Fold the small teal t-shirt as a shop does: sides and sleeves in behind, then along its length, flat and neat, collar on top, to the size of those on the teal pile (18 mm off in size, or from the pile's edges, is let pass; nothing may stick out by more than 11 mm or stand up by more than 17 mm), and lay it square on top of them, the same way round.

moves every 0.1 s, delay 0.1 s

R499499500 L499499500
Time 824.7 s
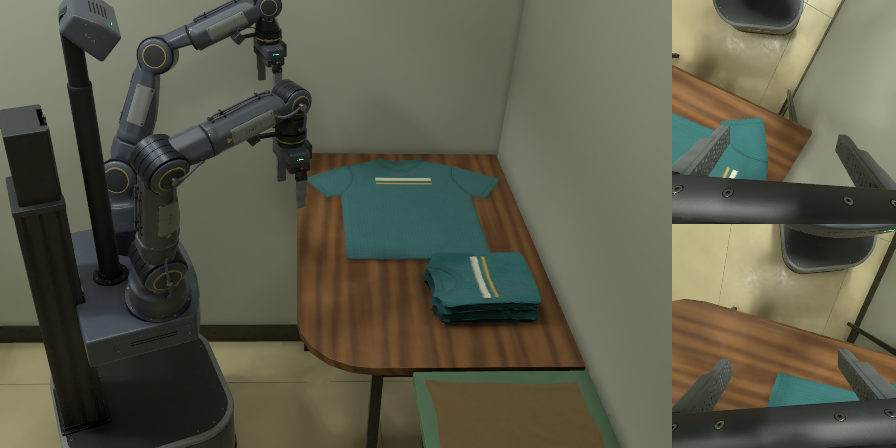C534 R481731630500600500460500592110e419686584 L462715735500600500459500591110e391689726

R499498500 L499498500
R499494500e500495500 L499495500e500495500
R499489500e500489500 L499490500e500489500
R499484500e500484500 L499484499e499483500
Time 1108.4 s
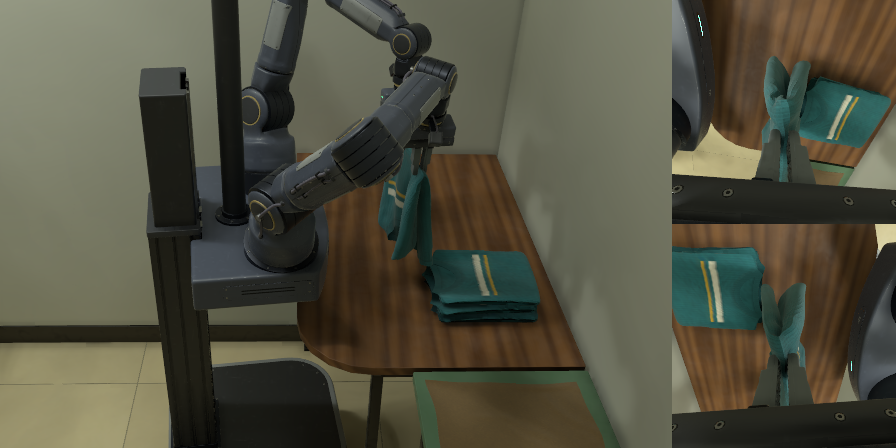C534 R549700603498598517401500486007e516643525 L545700628502598482599500514007e484619686

B506498456
B505499471
B503499486
hold
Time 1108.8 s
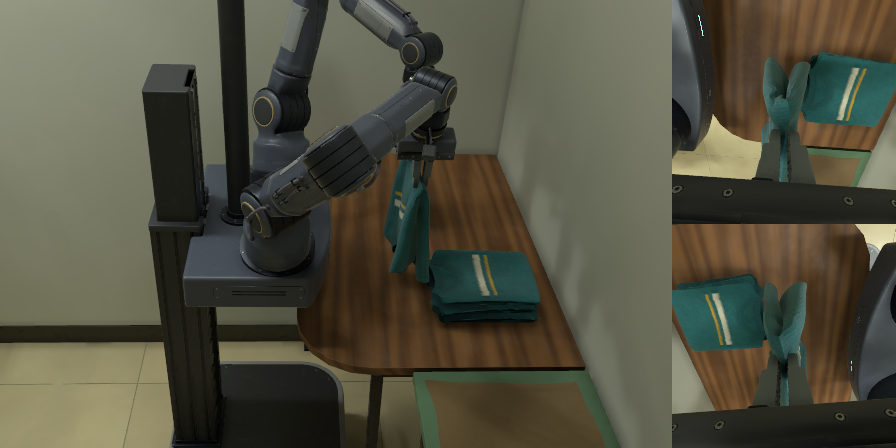C534 R548700592500598517400500498007e505643517 L548700617500598482600500503007e495619681

hold
hold
hold
hold
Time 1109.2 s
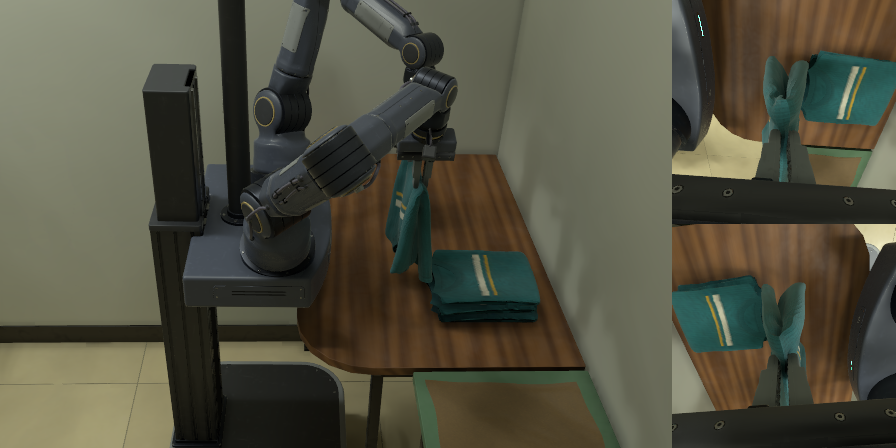C534 R548700592500598517400500498007e505643517 L548700617500598482600500503007e495619681

hold
hold
hold
hold
hold
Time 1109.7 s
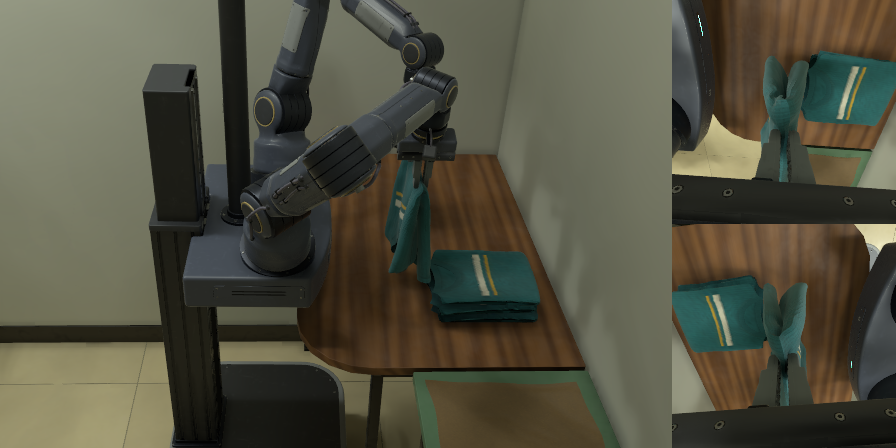C534 R549700592500598517400500498007e505643517 L548700617500598482600500503007e495619681

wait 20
R499505502 L499505502
R499511503501500500500 L499511504
R499514504 L500515505500501499500
R500514503 L501514504
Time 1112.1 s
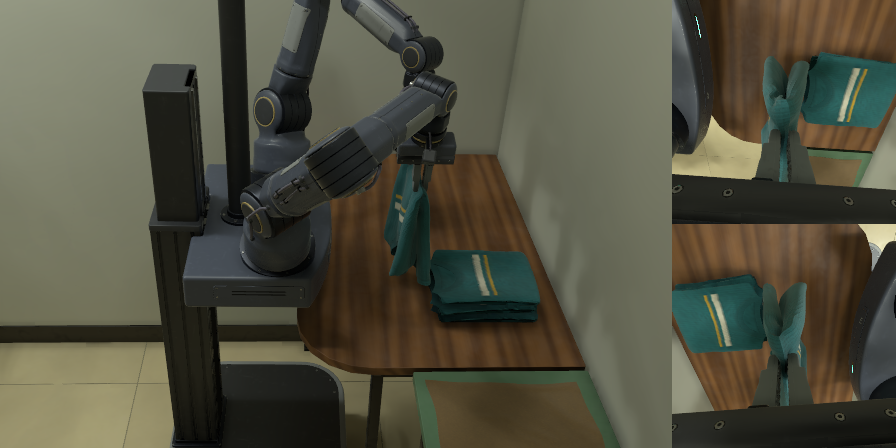C534 R549703592500598518400500498007e505644517 L548703618500598482600500503007e496619681

R500513503 L501513503
R501512503500501500500 L502513503500501500500
R501512502 L503512503
R503513502 L503512502
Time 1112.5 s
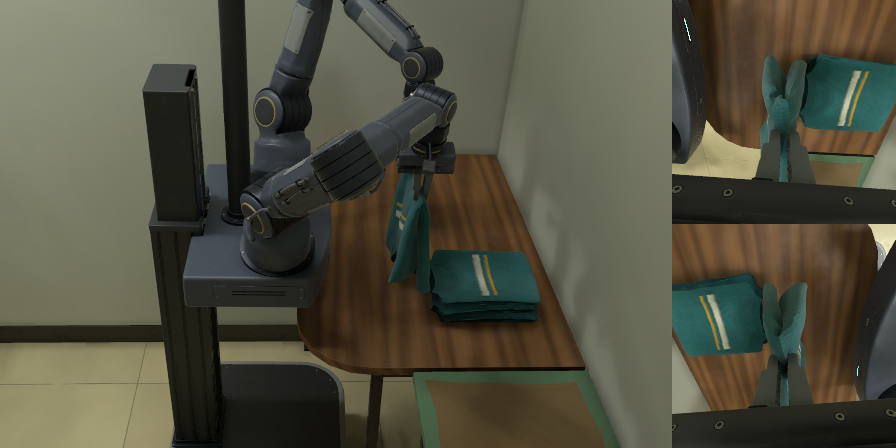C534 R549709593500598518400500498007e508645517 L549709619501598482600500501007e498619680

R506512502 L506512502
R511511501e514509500 L510512502
R516510502e517511501 L516511502
R521510502e518512503 L521510502
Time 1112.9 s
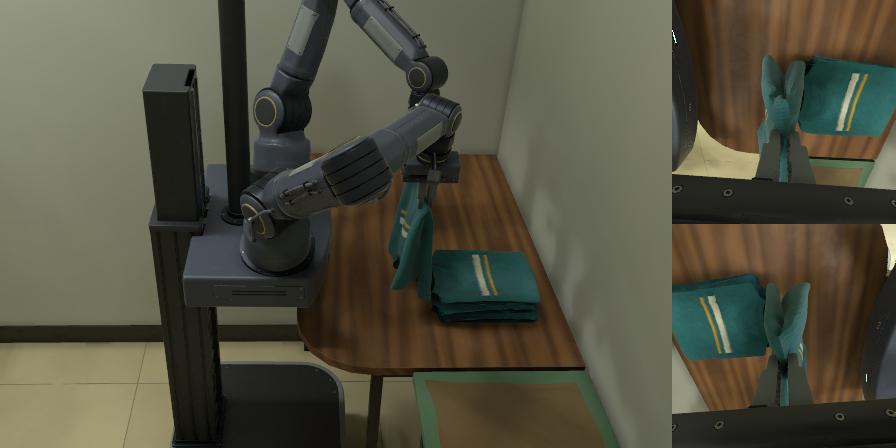C534 R553714594500598518400500498007e512647517 L553714619501598482600500501007e501620678

R524510502e520512505 L525510502
R526510502 L526510502
R525510502 L524510502
R524511502 L523511503
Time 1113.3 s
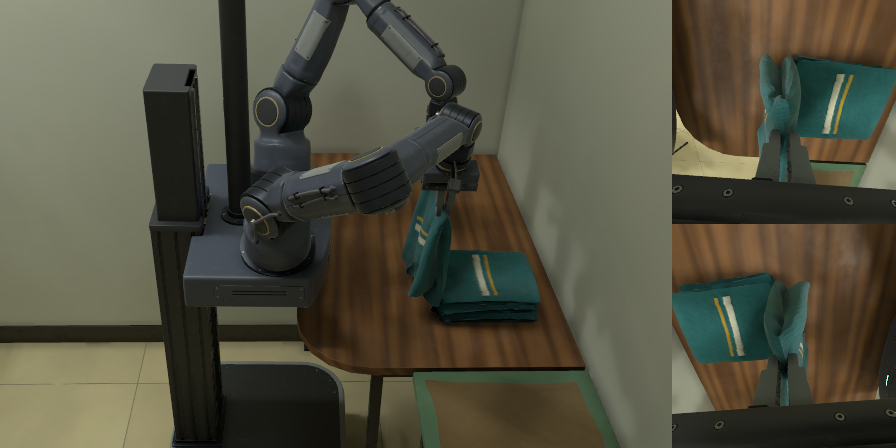C534 R564719594499598518400500498007e520652518 L563719619500598482600500501007e509623674

R521511502 L520511502
R518512502 L518512502
R517513501 L517513501
R516513502e514515504 L517514502
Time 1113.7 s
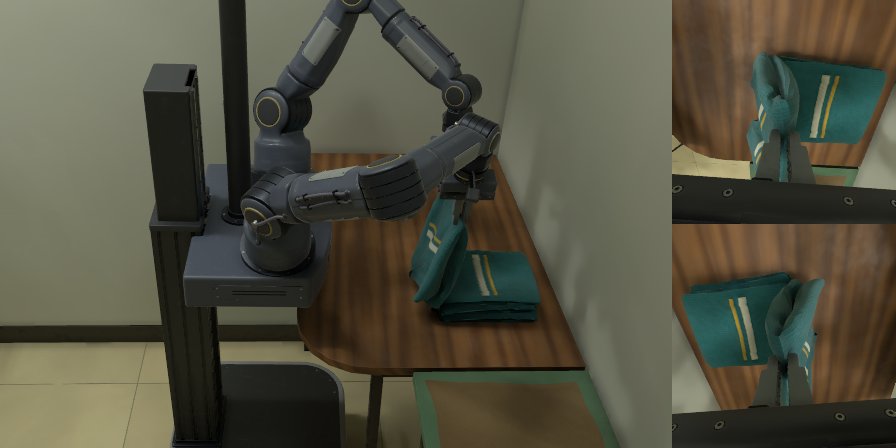C534 R572724594499598518400500498007e526657520 L572724620500598482600500501007e516627672

R516513501 L516514501
R515514501 L515514501
R515514501 L515514501
R515514502 L515514502
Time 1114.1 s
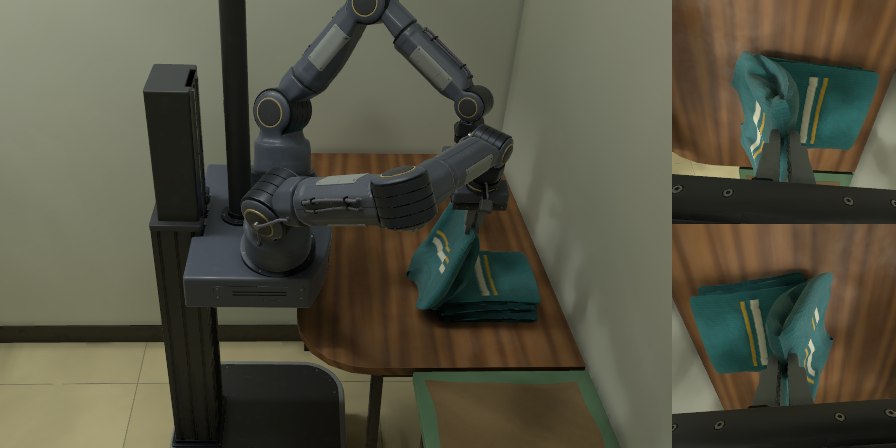C534 R580730594500598518400500498007e532662521 L579730620500598482600500501007e523631669

R515513501 L514513502
R514512501 L514513502
R513512501 L514512501
R513513501 L513513501
